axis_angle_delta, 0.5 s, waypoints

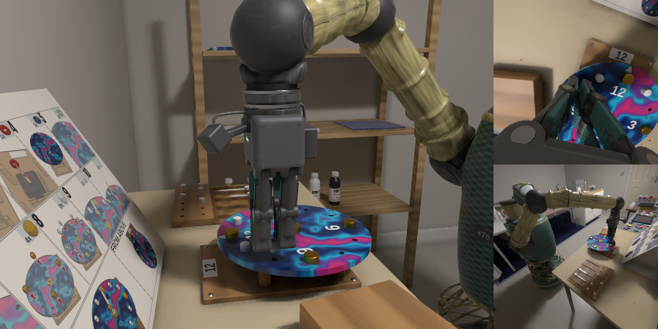R 762 206 91, 0 -1 -100, -9 -100 1, 6. Camera 889 598 284, -23 -94 -25, -97 24 -2

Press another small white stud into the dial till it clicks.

position: 0.0 0.0 -0.6; rotation: -0.73 -0.67 0.10 0.2; gripper: 0.4
